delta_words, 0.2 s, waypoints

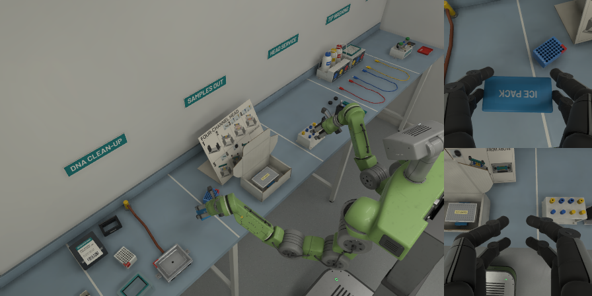R 428 1170 1257, -44 80 42, 69 0 72, 24, tips 18 -20 147, 18 20 147, -18 19 147, -18 -20 147. L -122 1278 894, -41 76 50, 83 8 55, 81, tips 18 54 148, 18 -43 147, -18 -60 146, -18 61 146. Base. Camera 1429, -3 71 70, 100 5 0

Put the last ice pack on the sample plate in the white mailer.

R right 0 open 1i500500500m500500500r500500500 L right 10 up 55 near 1 tipaway 1 ccw 3 tipleft 6 open 1t500500500i500500499m500515501r500485501 B500500500
